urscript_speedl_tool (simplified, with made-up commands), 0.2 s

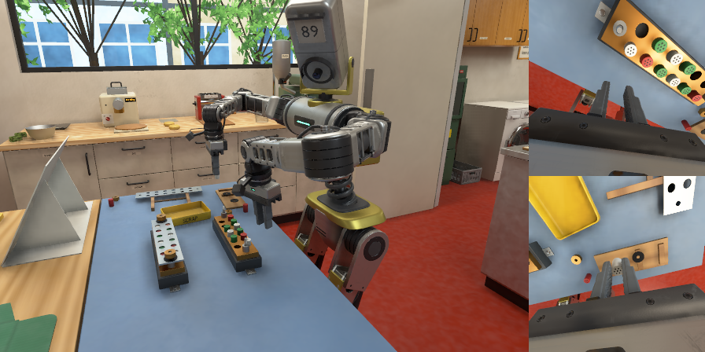R -183 381 1233, 0 100 0, -30 0 95, 17. L -5 415 868, 9 99 8, -66 0 75, 24. Base. Camera 513, 0 31 95, 100 1 0

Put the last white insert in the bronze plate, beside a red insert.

right: speedl(in_tool([0.032, -0.221, -0.031, -0.02, 0.01, -0.03]), a=5)
right: rq_move(232)
left: speedl(in_tool([-0.032, -0.086, 0.017, -0.08, -0.13, -0.42]), a=5)
left: rq_move(200)
set_base([0.000, 0.000, 0.00])
